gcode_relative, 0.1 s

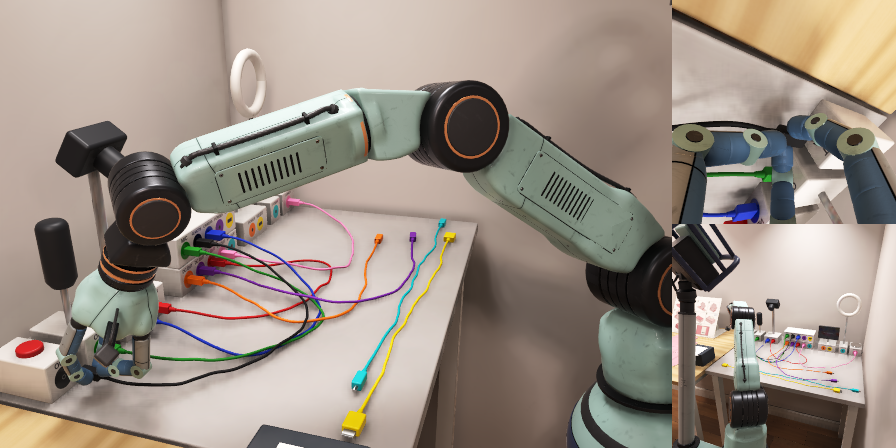R 621 362 40, 43 0 -90, 90 1 43, 6, tips 0 -7 133, 12 5 147, -12 5 146. Base. Camera 149 843 446, 30 -89 -35, -95 -32 -2

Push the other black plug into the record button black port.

G91 G1 X1.7 Y0.9 Z-2.6 A0.1 B1.1 C0.2 S0.0
